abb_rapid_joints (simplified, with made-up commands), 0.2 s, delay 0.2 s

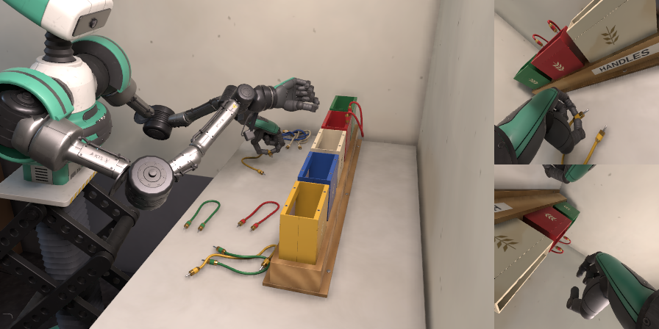R joints 67 6 -56 83 3 -40 -40, 680 117 264, 99 -10 -11, 10 99 0, 11, tips 18 29 106, 18 65 108, 6 44 74, -10 40 66, -22 39 59. L joints 30 34 -21 114 12 -90 41, 542 249 57, 7 6 -100, -96 -27 -8, 0, tips 19 -36 106, 19 -56 108, 7 -45 63, -10 -43 56, -22 -42 51. Torso joints 248. Base. Camera 588 -1080 641, -8 90 -42, 100 8 -1
T_ROB_R: MoveAbsJ [66.7,5.9,-56.1,83.4,3.4,-39.8,-40.4], v10, fine, tool0;
T_ROB_R: g_MoveTo 10.6;
T_ROB_R: Set_thumb [17.7,29.0,106.1];
T_ROB_R: Set_index [17.9,65.4,108.4];
T_ROB_R: Set_middle [6.3,43.6,73.8];
T_ROB_R: Set_ring [-9.5,40.2,65.8];
T_ROB_R: Set_little [-21.5,38.6,59.1];
T_ROB_L: MoveAbsJ [29.6,34.1,-21.2,114.0,12.5,-89.6,41.2], v10, fine, tool0;
T_ROB_L: g_MoveTo 0.0;
T_ROB_L: Set_thumb [19.2,-35.6,106.1];
T_ROB_L: Set_index [18.6,-55.8,107.9];
T_ROB_L: Set_middle [6.7,-45.0,63.0];
T_ROB_L: Set_ring [-10.1,-43.2,55.9];
T_ROB_L: Set_little [-22.1,-42.1,50.9];
Set_torso [247.8];
Set_base [0.0,0.0,0.0];

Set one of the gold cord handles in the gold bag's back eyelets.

T_ROB_R: g_MoveTo 10.7;
T_ROB_R: Set_thumb [17.7,28.9,106.0];
T_ROB_R: Set_index [17.9,65.5,108.3];
T_ROB_R: Set_middle [6.3,43.7,73.8];
T_ROB_R: Set_ring [-9.6,40.1,65.4];
T_ROB_R: Set_little [-21.2,38.9,58.4];
T_ROB_L: MoveAbsJ [28.7,38.8,-22.3,121.5,12.7,-81.8,33.5], v150, fine, tool0;
T_ROB_L: Set_thumb [20.3,-48.7,99.0];
T_ROB_L: Set_index [21.5,-43.0,99.7];
T_ROB_L: Set_middle [6.8,-44.3,63.2];
T_ROB_L: Set_ring [-10.3,-42.6,55.8];
T_ROB_L: Set_little [-21.7,-42.2,50.8];
Set_base [0.0,-0.1,0.0];
